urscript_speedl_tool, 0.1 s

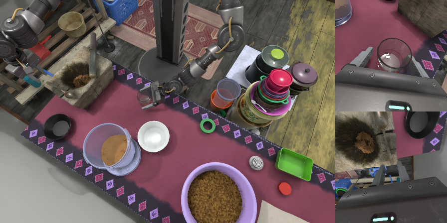R -574 687 425, 0 100 1, -48 1 -88, 33. L -133 877 400, -84 53 -14, -16 0 99, 97. Base. Camera 1614, 0 94 35, 100 0 0

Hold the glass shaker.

speedl(in_tool([0.000, 0.000, 0.000, 0.00, 0.00, 0.00]), a=5) # right
rq_move(179) # right
speedl(in_tool([0.002, 0.001, 0.003, 0.00, 0.00, 0.00]), a=5) # left
rq_move(120) # left
set_base([0.000, 0.000, 0.00])
